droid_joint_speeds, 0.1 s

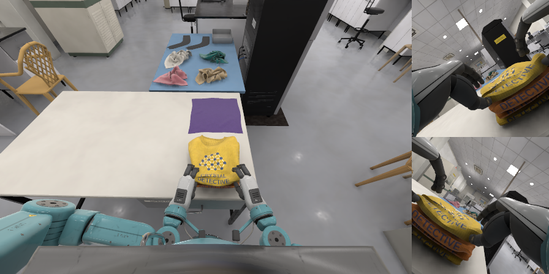R joints -14 34 -47 118 -81 -42 103, 347 -112 909, 68 23 -70, 71 5 71, 39, tips 15 20 124, 21 74 125, 4 74 125. L joints 33 30 -105 113 -61 -85 109, 347 39 909, 68 -22 -70, -70 5 -71, 39, tips 15 -20 124, 21 -73 125, 4 -74 125. Torso joints 398. Base. Head 0 52. Camera 116 0 1448, 62 0 -79, 0 -100 0

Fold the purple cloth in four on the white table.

[-0.16, 0.37, 0.13, 0.38, 0.32, 0.03, -0.20, 0.60, 0.000, 0.000, 0.000, 0.000, 0.000, 0.000, 0.000, 0.000, 0.000, 0.07, 0.42, -0.06, 0.45, 0.01, 0.14, -0.03, 0.60, 0.000, 0.000, 0.000, 0.000, 0.000, 0.000, 0.000, 0.000, 0.000, 0.000, 0.000, 0.000, 0.00, 0.00, 0.00]
